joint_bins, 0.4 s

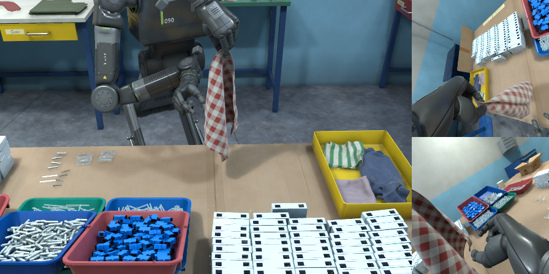R joints 19 17 -64 120 120 103 -34, 425 -95 176, 94 16 -31, 20 -97 10, 19, tips 15 23 124, 15 71 126, 6 43 74, -10 40 66, -21 39 59. L joints 116 -10 -97 59 83 -103 68, 508 -57 380, -20 31 -93, -97 -21 13, 0, tips 15 -40 123, 16 -54 124, 7 -45 63, -10 -43 56, -22 -42 51. Torso joints 298. Base. Camera 1482 -571 808, -76 36 -53, 43 90 -1

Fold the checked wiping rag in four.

126 99 141 88 106 130 143 51 128 128 128 128 128 128 128 128 128 128 128 128 128 128 128 128 128 128 128 128 128 128 0 128 128 128 128 128 128 128 128 128 128 128 128 128 128 128 128 128 128 128
